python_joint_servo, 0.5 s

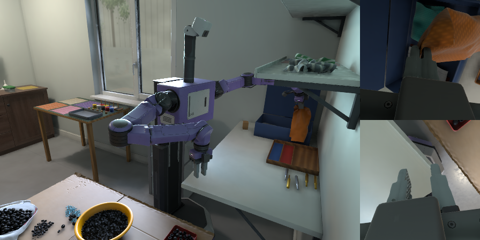R joints 42 77 125 139 -71 -108 111, 343 -254 92, 1 0 -100, -32 -95 0, 30. L joints 129 73 54 84 -80 -112 49, 515 629 270, 8 60 -80, 14 -80 -58, 3. Torso joints 751. Base. Camera 842 -967 651, -62 71 -33, 75 67 2
right.servo_j([0.738, 1.352, 2.181, 2.420, -1.239, -1.886, 1.941])
right.gripper.move(0.030)
left.servo_j([2.243, 1.281, 0.942, 1.460, -1.404, -1.953, 0.851])
left.gripper.move(0.003)
torso.move(0.751)
base.move(0.000, 0.000, 0.000)

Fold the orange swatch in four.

left.servo_j([2.209, 1.365, 0.920, 1.356, -1.515, -1.735, 0.637])
left.gripper.move(0.005)
